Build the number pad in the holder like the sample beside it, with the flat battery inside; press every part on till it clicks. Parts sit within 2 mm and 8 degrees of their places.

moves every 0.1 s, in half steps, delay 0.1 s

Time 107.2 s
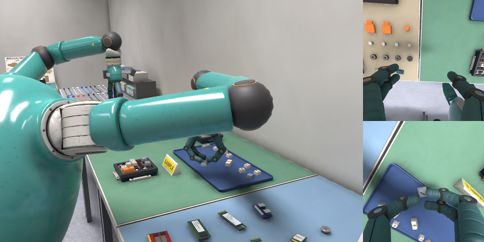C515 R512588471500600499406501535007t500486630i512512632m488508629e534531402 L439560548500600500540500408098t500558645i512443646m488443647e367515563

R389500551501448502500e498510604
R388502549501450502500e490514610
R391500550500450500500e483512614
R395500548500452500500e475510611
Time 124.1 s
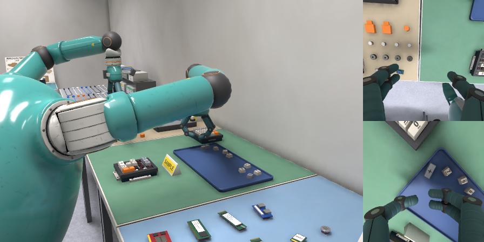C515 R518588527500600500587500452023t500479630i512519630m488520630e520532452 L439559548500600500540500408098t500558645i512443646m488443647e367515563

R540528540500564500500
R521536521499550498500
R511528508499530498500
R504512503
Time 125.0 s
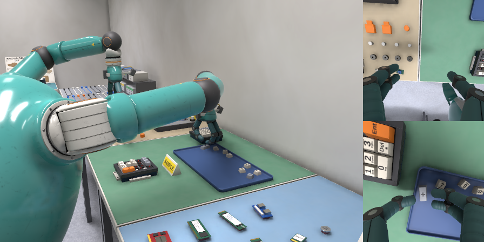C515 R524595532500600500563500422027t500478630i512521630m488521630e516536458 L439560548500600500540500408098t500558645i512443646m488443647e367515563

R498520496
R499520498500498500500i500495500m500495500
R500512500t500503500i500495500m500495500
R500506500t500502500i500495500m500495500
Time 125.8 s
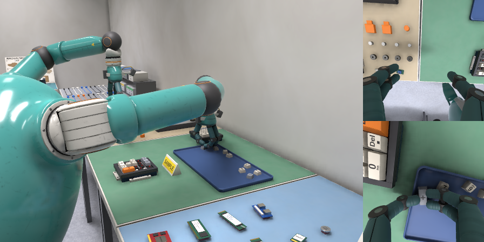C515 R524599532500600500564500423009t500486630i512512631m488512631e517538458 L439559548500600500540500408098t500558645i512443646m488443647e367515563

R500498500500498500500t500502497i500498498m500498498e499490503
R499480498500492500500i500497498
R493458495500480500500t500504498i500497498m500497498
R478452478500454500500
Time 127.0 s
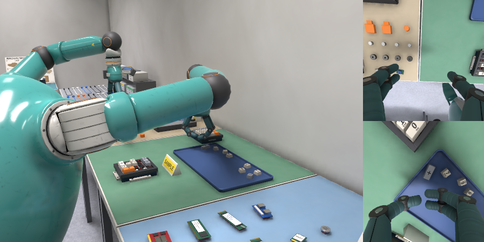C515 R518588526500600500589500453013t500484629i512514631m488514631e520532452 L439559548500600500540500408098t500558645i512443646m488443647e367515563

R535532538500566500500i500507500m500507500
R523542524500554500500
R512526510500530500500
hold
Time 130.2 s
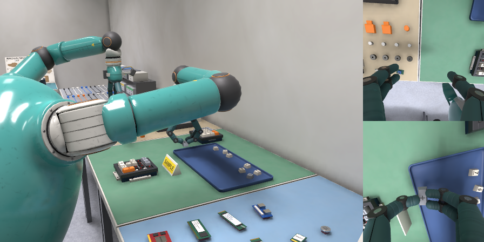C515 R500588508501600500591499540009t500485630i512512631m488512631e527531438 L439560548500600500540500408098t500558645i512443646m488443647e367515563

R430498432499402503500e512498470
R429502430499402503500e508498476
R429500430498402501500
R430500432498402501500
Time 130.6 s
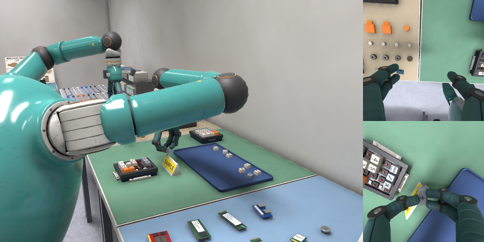C515 R484588493501600501539499592009t500485630i512512631m488512631e529531433 L439559548500600500540500408098t500558645i512443646m488443647e367515563

R432502431498402501500
R436502434498406501500
R447506448498424501500
R464510464499448503500
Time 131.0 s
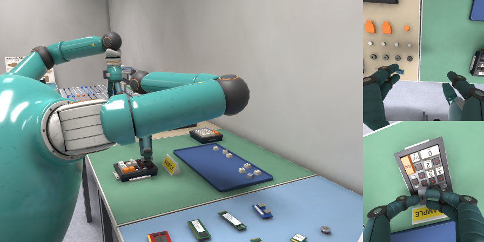C515 R471589479501600501472500596009t500485630i512512631m488512631e530532433 L439560548500600500540500408098t500558645i512443646m488443647e367515563

R482508482498472501500
R496504496
R500500500498500501500
R500500500
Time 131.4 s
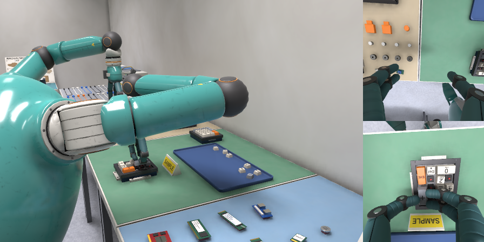C515 R468590476500600500461500592009t500485630i512512631m488512631e529533434 L439560548500600500540500408098t500558645i512443646m488443647e367515563

hold
R500506500
R500510500500502500500
R500512500e500500500
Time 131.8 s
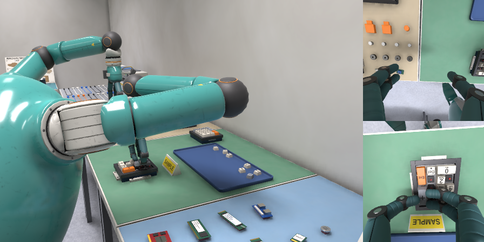C515 R468591476500600500461500592009t500485630i512512631m488512631e530534434 L439560548500600500540500408098t500558645i512443646m488443647e367515563

R500510500
R500506500
hold
hold
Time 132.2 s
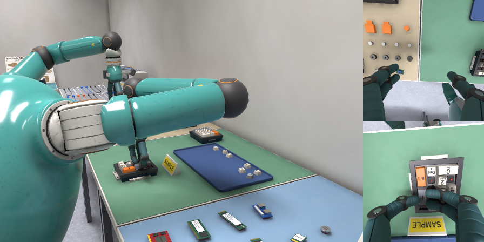C515 R468593476500600500462500592009t500485630i512512631m488512631e530534434 L439560548500600500540500408098t500558645i512443646m488443647e367515563

hold
hold
hold
R502500499
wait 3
R500502500t500502499i500499500m500499500
Rt500499500i500499500m500499500
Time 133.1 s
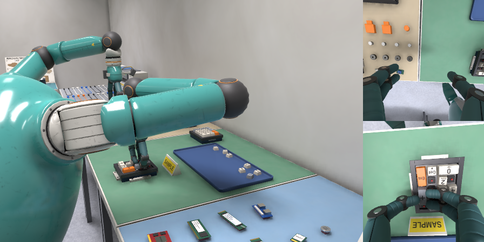C515 R469593476500600500462500592009t500485630i512512631m488512631e530534433 L439560548500600500540500408098t500558645i512443646m488443647e367515563

R498502501t500498500i500502500m500502500
Rt500497500i500503500m500503500
Rt500496500i500506500m500506500
Rt500498500
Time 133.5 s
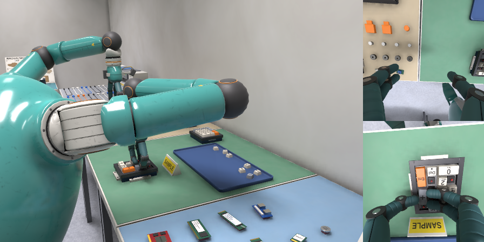C515 R468593476500600500462500592015t500482630i512514631m488514631e530534434 L439560548500600500540500408098t500558645i512443646m488443647e367515563

hold
R500500500503498501500
R499494503508498503500
R498490505513500504500
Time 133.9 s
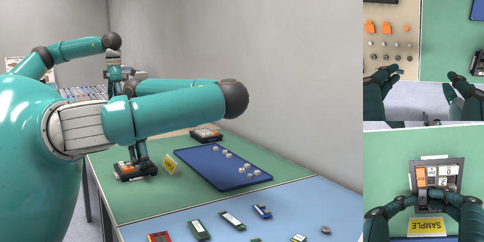C515 R468592477499600502461498592019t500481630i512517631m488517631e530534432 L439560548500600500540500408098t500558645i512443646m488443647e367515563

R494492514518500509500
R492500520521500510500
R494514514
R497524508
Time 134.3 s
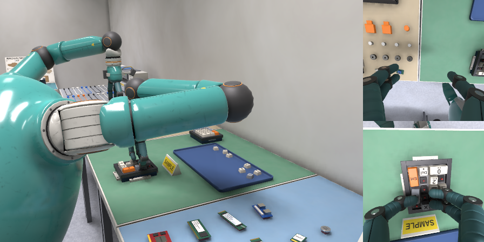C515 R467592480494599514461484591018t500482629i512517631m488517631e531536428 L439559548500600500540500408098t500558645i512443646m488443647e367515563

R497528504501500502500
R499530503
Rt500494506
Rt500493508
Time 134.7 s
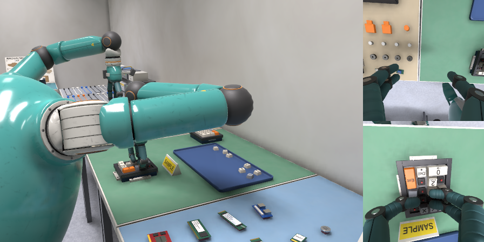C515 R467594481494599515461484591015t500486624i512517630m488517631e531537429 L439559548500600500540500408098t500558645i512443646m488443647e367515563

R500524500
Rt500492509
R501520502500502500500t500486510i500505502m500504500
R504500504500508500500t500485511i500506502
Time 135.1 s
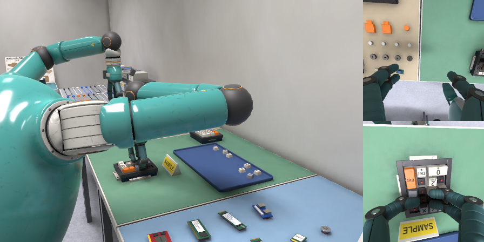C515 R467594481494599514462485591016t500485625i512517630m488518631e531537429 L439560548500600500540500408098t500558645i512443646m488443647e367515563

R516480510500518500500t500483511
R547474528498538501500t500484508i500502500
R576478549496560500500i500500499
R591486562496570500500t500504496i500499499e498486496
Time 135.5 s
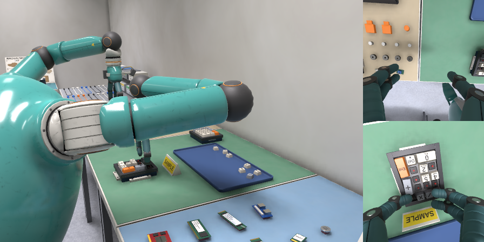C515 R476589487498599513489487598037t500468636i512522631m488521631e531534428 L439559548500600500540500408098t500558645i512443646m488443647e367515563

R596494566495572498500t500509495e499488503
R598498567496572500500t500509495
R596502566494572501500
R596500566494572501500
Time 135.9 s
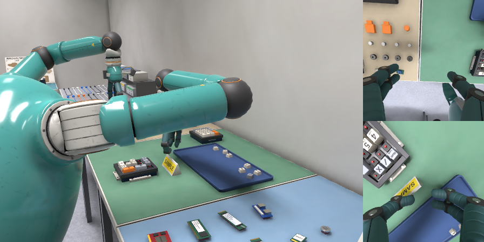C515 R498588502503600508542492590028t500477630i512522631m488521631e530534431 L439559548500600500540500408098t500558645i512443646m488443647e367515563

R598500565495572503500
R598500567496572502500e483500547
R596500566496572502500e478498554
R590504564497570504500e473506558
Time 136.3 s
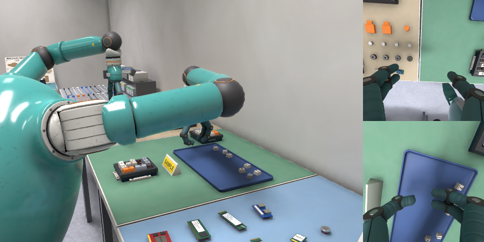C515 R519588516503600501584497554027t500477630i512522631m488521631e527534441 L439559548500600500540500408098t500558645i512443646m488443647e367515563

R586512560499566503500e469510563
R562528543499554503500e473518549
R532538524501538502500e485520528
R512530510502520499500
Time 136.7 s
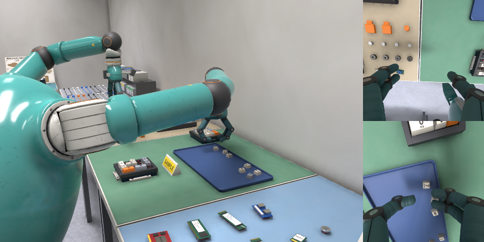C515 R533594525499600499599501516027t500477630i512522631m488521631e521538451 L439560548500600500540500408098t500558645i512443646m488443647e367515563

hold
hold
R498500501500500500500
hold
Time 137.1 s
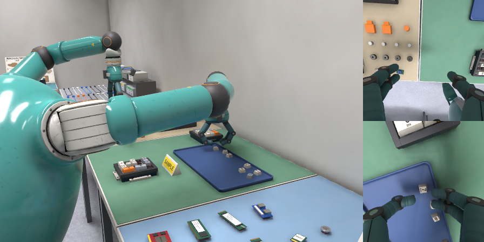C515 R533595525500600500599500513027t500477630i512522631m488521631e521538451 L439559548500600500540500408098t500558645i512443646m488443647e367515563

R500502500t500501500i500497500m500496500
R500510500t500503500i500495500m500494500
R500522500t500503500i500495500
R500522500t500504499i500495500m500494499
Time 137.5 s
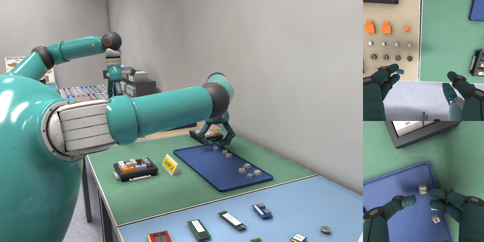C515 R533597525500600500599500513021t500479630i512518631m488517631e521540451 L439559548500600500540500408098t500558645i512443646m488443647e367515563

R501514502t500504499i500495500m500494499
R498506501t500504500i500495500m500495500
Rt500503500i500495500m500496500
R500500500t500504500i500496500
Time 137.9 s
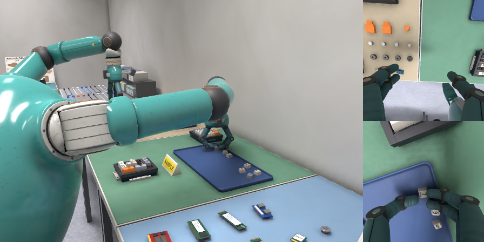C515 R533599525500600500599500513011t500484630i512512631m488511631e521541451 L439560548500600500540500408098t500558645i512443646m488443647e367515563

Rt500504500
Rt500500499i500499500
Rt500501498i500497498m500498499
Rt500502498
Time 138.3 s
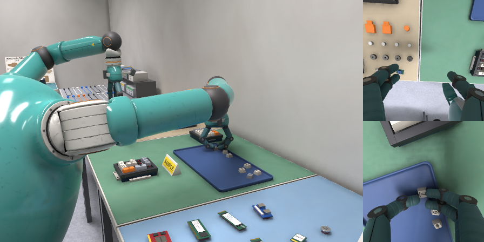C515 R533599525500600500599500513009t500485629i512512631m488509630e521541452 L439560548500600500540500408098t500558645i512443646m488443647e367515563

R500498500t500503499i500496498m500497499
R496472497
R487444491500498500500
R453446474500496500500t500504498i500495498
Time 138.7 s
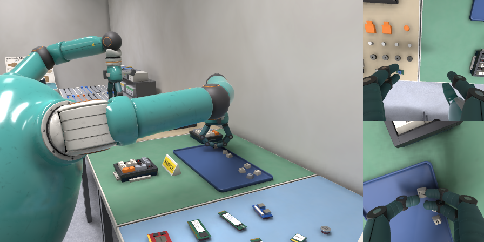C515 R532593525500600500599500514007t500485630i512512631m488507629e522538450 L439560548500600500540500408098t500558645i512443646m488443647e367515563

R419462455500494500500m500499500e526474449
R400480443500492500500
R391492438498492501500
R388502438498492501500
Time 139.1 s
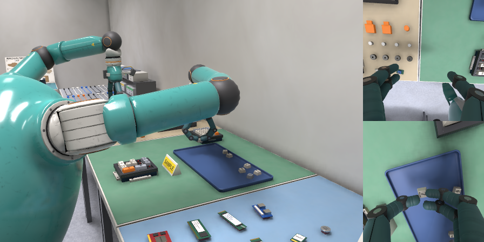C515 R512588513501600501598499519007t500485630i512512631m488506629e527534440 L439560548500600500540500408098t500558645i512443646m488443647e367515563

R386502438498492501500e509494478
R386502438498494501500e504490489
R386500438499494503500e498492501
R386500438499492503500
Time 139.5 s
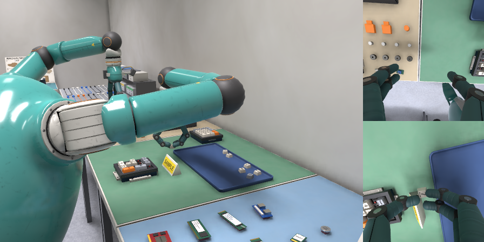C515 R487588500501600501597499525007t500485630i512512631m488506629e528532437 L439559548500600500540500408098t500558645i512443646m488443647e367515563

R392502440498492501500
R410508451498494501500
R436512465499496503500
R464510482
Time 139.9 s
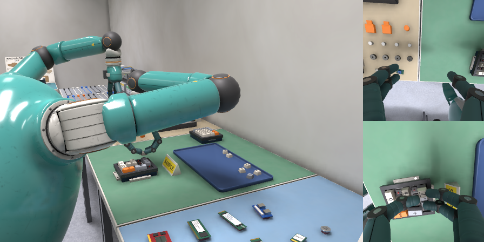C515 R467589489501600501596499529007t500485630i512512631m488506629e526533442 L439560548500600500540500408098t500558645i512443646m488443647e367515563

R487504493
hold
hold
R503506501500502500500
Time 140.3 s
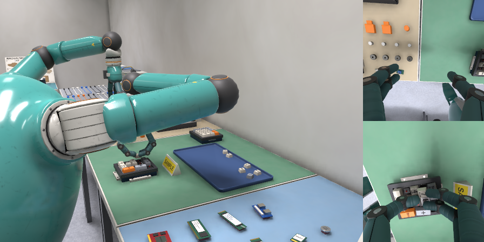C515 R466590488500600500596500529007t500485630i512512631m488506629e525533443 L439560548500600500540500408098t500558645i512443646m488443647e367515563

R503510501500506500500
R503512501
R501510502
R500506500
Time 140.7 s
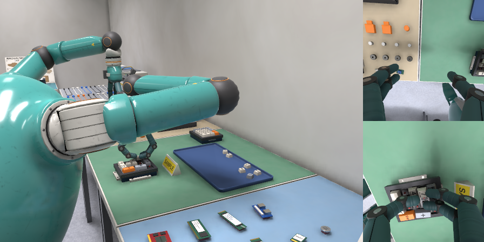C515 R466592488500600500596500527007t500485630i512512631m488506629e526535443 L439560548500600500540500408098t500558645i512443646m488443647e367515563

R500502500
hold
Rt500503499i500494497
Rt500502499i500495497
R500502500t500501500i500498499
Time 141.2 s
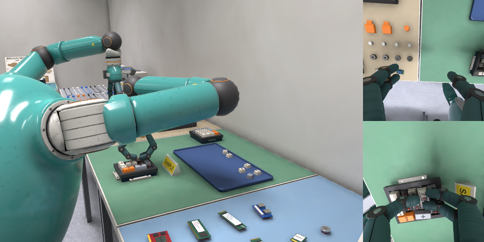C515 R466593488500600500596500527007t500485630i512512631m488506629e526535443 L439560548500600500540500408098t500558645i512443646m488443647e367515563

R500504500t500499500i500501500m500501500
Rt500498499i500503500m500503500
Rt500496499i500504500m500504500
Rt500495500i500506500m500505500
